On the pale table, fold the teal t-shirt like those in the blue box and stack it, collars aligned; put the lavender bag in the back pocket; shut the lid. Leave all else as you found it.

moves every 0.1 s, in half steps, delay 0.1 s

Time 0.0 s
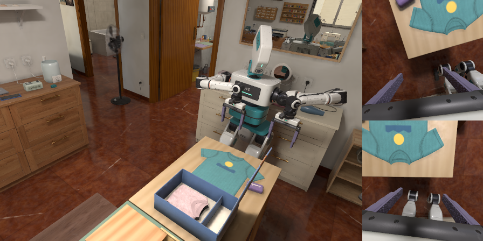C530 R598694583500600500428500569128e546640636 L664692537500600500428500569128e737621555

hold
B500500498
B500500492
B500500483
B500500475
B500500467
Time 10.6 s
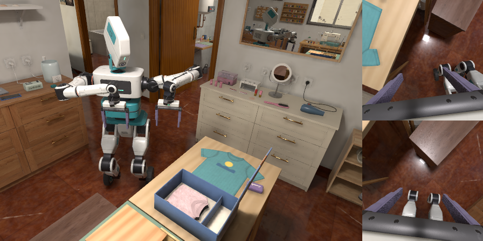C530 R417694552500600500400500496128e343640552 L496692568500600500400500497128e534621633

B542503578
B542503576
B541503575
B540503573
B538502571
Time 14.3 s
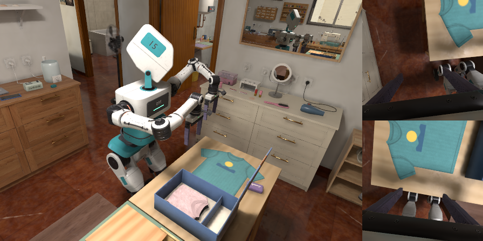C530 R533694532500600500444500417128e487640474 L567692606500600500444500417128e533621676

B547499491
B536500493
B522500496
hold
hold
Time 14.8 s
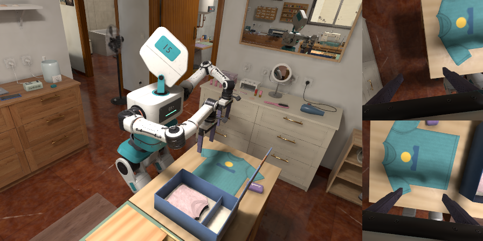C530 R548694518500600500442500418128e503640460 L584692591500600500442500418128e556620660

hold
hold
hold
hold
R496498485e488486487
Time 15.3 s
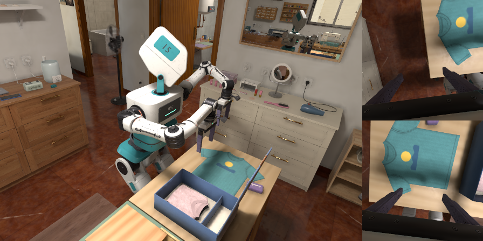C530 R548694519500600500442500418128e503640460 L583692591500600500442500418128e555620661

R492496467499498497500e477476475
R488492456497498496500e470480467
R488492449497498496500e468488466
R487490442497498496500e462496461
R483490436497496496500
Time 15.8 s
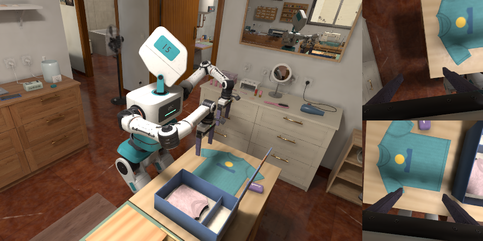C530 R545692506503600498444500417128e494636451 L584692591500600500442500418128e555621661

R481488430497496496500
R481488426497498496500
R481488421496498496500
R480488419496496496500
R479488418496496496500
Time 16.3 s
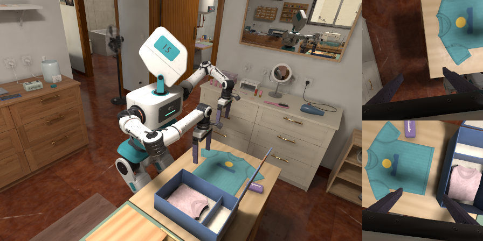C530 R540689488507600496446500416128e483637442 L584692591500600500442500418128e555621661

R479488418496496496500
R479488418496496496500
R480486419496498496500
R481486421496498496500
R480488423497496496500
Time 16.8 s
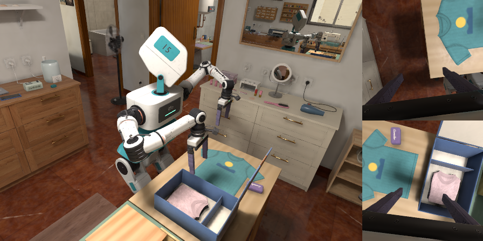C530 R534685465513599493449500414128e465638433 L584692591500600500442500418128e555621661

R482490428497496496500
R485490432496498494500
R486490439e459500493
R487492446497498496500e464496495
R489492454
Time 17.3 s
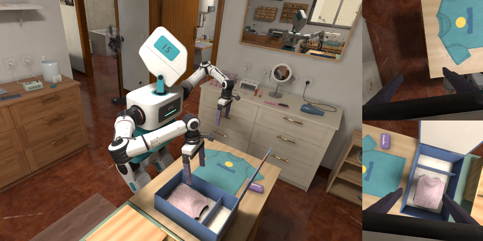C530 R529682444518598491452501412128e449640429 L584692591500600500442500418128e555621661

R491494464496500498500
R496496480
R498498495
R500500500500500500500
hold
R500500500
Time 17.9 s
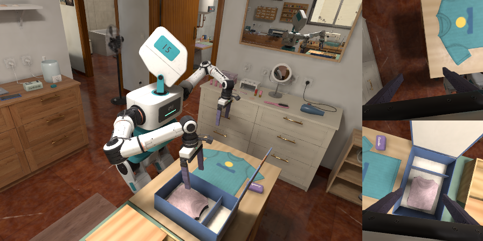C530 R528681439518598490453500412128e447640429 L584692591500600500442500418128e555621661

R500490500e500490500 L500490500e500490500
R500476500e500474500 L500476500e500474500
R499462502e500462500 L500460500e500462500
R500452500e502456501 L500452500e498456499
R500450500e502458501 L500452500e498458499
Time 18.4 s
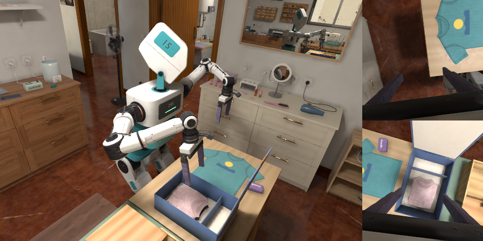C530 R528675440518598490453500412128e447635429 L584685591500600500442500418128e555615661

R500456500e502460501 L500458500e500460500
R500462500e500460500 L500460500e500460500
R500464500e498462499 L500464500e500462500
R500468500e498464499 L500470500e502466501
R500480500e496472498 L500482500e504472502
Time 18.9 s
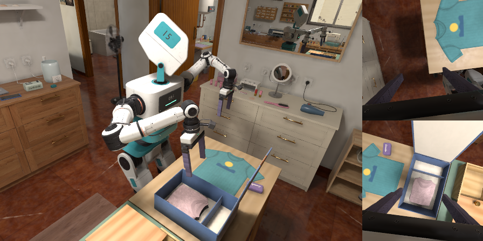C530 R528663440518598490453500412128e447623429 L584673591500600500442500418128e555604661

Le502488501
L500500500
hold
hold
hold
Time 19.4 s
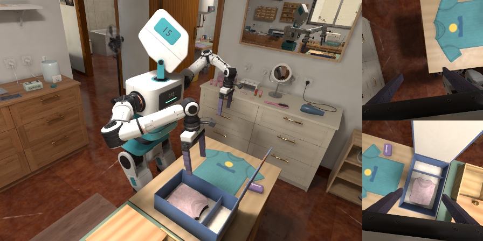C530 R528661440518598490453500412128e447620429 L584672591500600500442500418128e555601661

hold
L504500500498500499500
L513502502496502500500
L522506504492502503500
L530510504487504503500
L537514503486506502500
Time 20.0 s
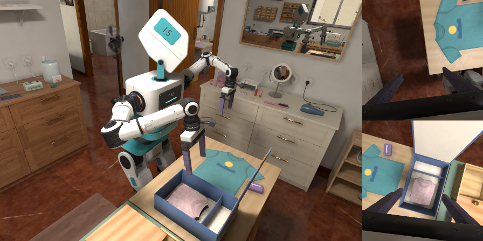C530 R528661440518598490453500412128e447620429 L588673592499600494441494420128e555607663

L539520502484508501500
L543528499482510500500
L547538492481516502500e515574501
L545546482483520503500e521590493
Re502498501 L539556471483524503500e528590480
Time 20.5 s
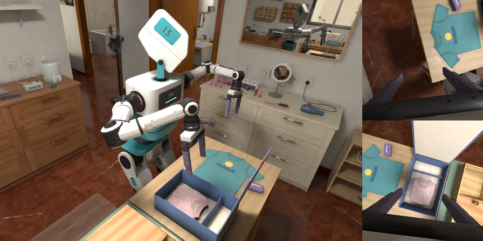C530 R528661440519598490453500412128e447620429 L600682590494597477431479430128e559627665

L535562457484530501500e531582469
L532564440485536499500e540580451
L526566426487542498500e546574436
L522560412491546496500e547562423
L515552403493550492500e548548412
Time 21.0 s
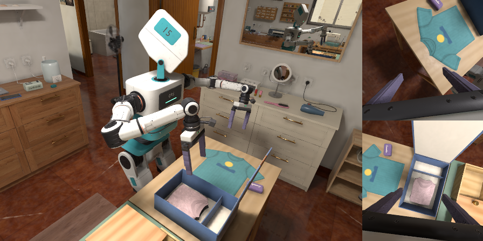C530 R528661440518598490453500412128e447620429 L608700572483593468411471464128e570649649

L509544397496554489500e547532405
L506536398501556485500e544518399
L507524401504556482500e539506396
L508512408505554480500e535490399
L508502417508552479500e527478406
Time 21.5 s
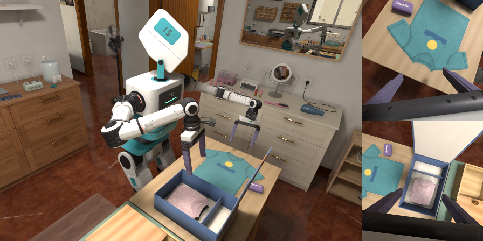C530 R528661440518598490453500412128e447620429 L610708547480596479402482510128e581654626

L512494428511548479500e520472411
L513488437511542479500e514468422
L514484449510536480500e509470433
L513482460509532482500e505472446
L513484469510524485500e500478455
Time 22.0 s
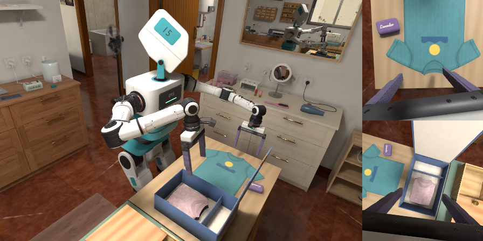C530 R528661439518598490453500412128e447620429 L613706529493600495413496549128e586646602

L511486479506516487500e501484467
L506492487504510493500e500486487
L503496495e501492494
hold
L500500500500500500500
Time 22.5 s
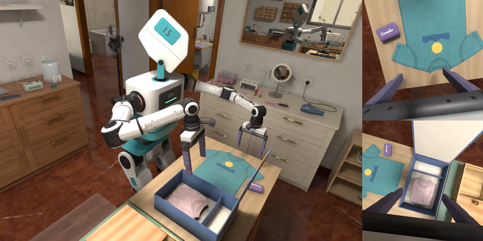C530 R528661440518598490453500412128e447620429 L615703525500600500419500559128e586641594

hold
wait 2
R512504508500506500497 L500504500500500500497
R525508517502514501500 L500506500500500500493
R532510521504518502500 L500508500
R534512521503520499500 L500510500500500500489
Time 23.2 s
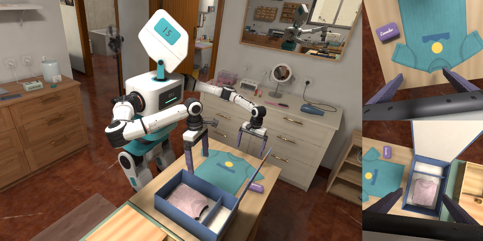C530 R532662443517598490445501417125e452620430 L615704525500600500419500559123e586642594

R536514522503522499492 L500510500
R539514524504524500487 L500510500500500500495
R541516525504526500500 L500512500
R541520525502526501494 L500514500500500500494
R541522525502528501500 L500514500
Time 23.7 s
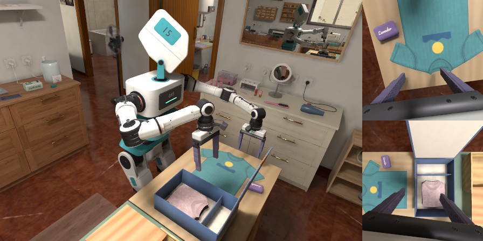C530 R542666449514598489428503430106e463620432 L615707525500600500419500559106e586643594

R541526525504530500494 L500512500500500500494
R539528524504530500500 L500512500
R538530521504530500494 L500514500500500500494
R538532521504532500500 L500516500
R537536521504534500494 L500516500500500500494
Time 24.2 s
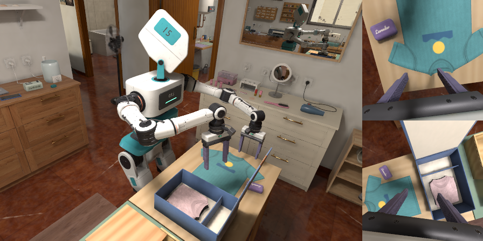C530 R554675456509599490410504457094e479622438 L615711525500600500419500559094e585645594

R535538520504534500500 L500514500
R533540519504532500494 L500514500498500499494
R530544515504532500500 L500516500
R529544514504534500494 L500516500500500500494
R527546513504534500500 L500514500
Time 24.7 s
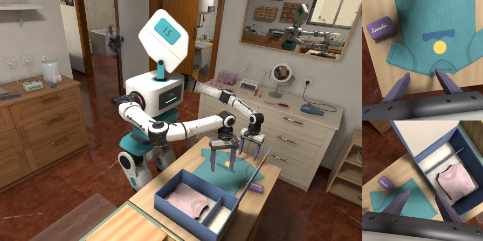C530 R563687461505600492401504489076e488627445 L615716525500600500419500559076e585647594

R523548512504532500494 L500514500500500500494
R520552510504532500500 L500514500
R518552509504532500494 L500514500500500500494
R514552507504530500500 L500514500
R513552506503530499495 L500514500500500500495
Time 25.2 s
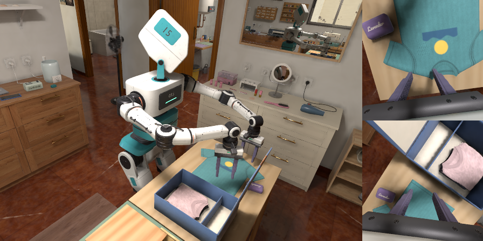C530 R569701464502600495402503521064e494635450 L615719525500600500419500559064e584649594

R511552505503528499500 L500514500
R509550504504526500496 L500514500500500500496
R507550504504526500500 L500512500
R504548504503524499496 L500510500500500500496
R504546502503522499500 L500510500
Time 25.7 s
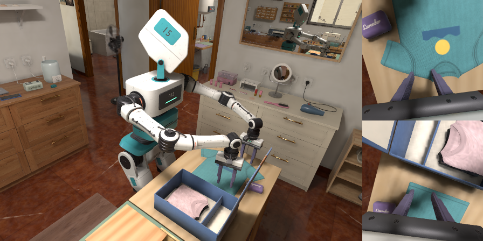C530 R571715465501600498411501545051e497642454 L615723525500600500419500559051e584651593

R504542502502520501497 L500508500500500500497
R504538502502518501500 L500508500
R502534501503516499500 L500508500
R500520500
R500506500500502500500
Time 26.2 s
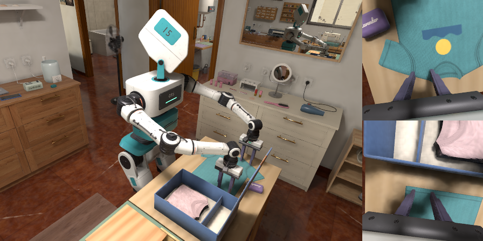C530 R571725465500600500419500558048e498646456 L615725525500600500419500559048e584651593

hold
hold
hold
R500504500 L500504500
R498508499 L498510499
R498512499 L499514497
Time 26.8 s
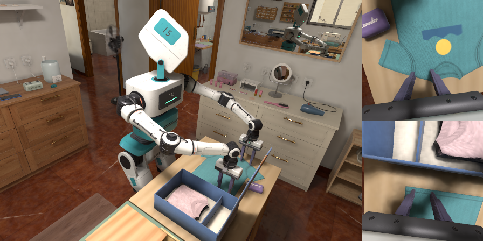C530 R571726465500600500419500559048e498647456 L615726525500600500419500559048e583652593

R500512500 L499512497
R500512500 L498510499
R500512500 L500510500
L500510500
hold
